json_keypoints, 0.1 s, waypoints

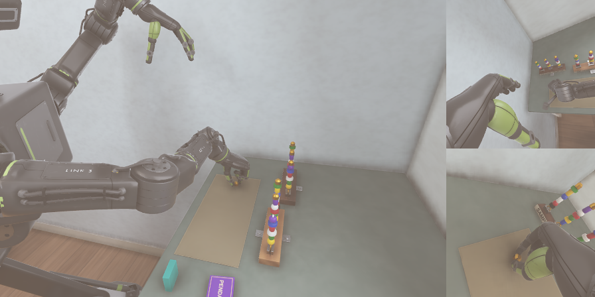R 597 86 15, 0 0 -100, 99 17 0, 4, tips 15 33 125, 16 60 126, 6 44 72, -10 40 64, -21 39 58. L 425 142 438, 0 0 -100, -100 0 0, 96, tips 15 12 123, 21 -106 124, 4 -106 125, -13 -107 122, -28 -104 102. Base. Camera 393 -632 544, 19 86 -47, 97 -24 -4
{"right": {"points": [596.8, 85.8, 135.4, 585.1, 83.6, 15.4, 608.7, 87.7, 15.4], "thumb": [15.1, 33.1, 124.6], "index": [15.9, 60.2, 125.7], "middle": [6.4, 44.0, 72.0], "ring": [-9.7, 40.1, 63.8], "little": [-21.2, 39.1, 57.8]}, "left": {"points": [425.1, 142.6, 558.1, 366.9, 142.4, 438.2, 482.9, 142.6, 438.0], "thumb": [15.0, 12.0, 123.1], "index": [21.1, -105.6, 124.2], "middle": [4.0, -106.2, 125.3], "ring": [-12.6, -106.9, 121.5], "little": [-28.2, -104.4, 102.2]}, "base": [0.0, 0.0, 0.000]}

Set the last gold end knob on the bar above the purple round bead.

{"right": {"points": [595.6, 81.0, 150.4, 585.8, 79.1, 30.4, 605.5, 82.5, 30.4], "thumb": [15.8, 37.8, 123.5], "index": [16.5, 55.5, 124.5], "middle": [6.4, 44.0, 70.0], "ring": [-9.8, 40.4, 61.7], "little": [-21.1, 39.1, 56.5]}, "left": {"points": [425.0, 141.8, 558.1, 367.0, 141.7, 438.2, 483.0, 141.8, 438.1]}, "base": [0.1, -0.1, 0.000]}
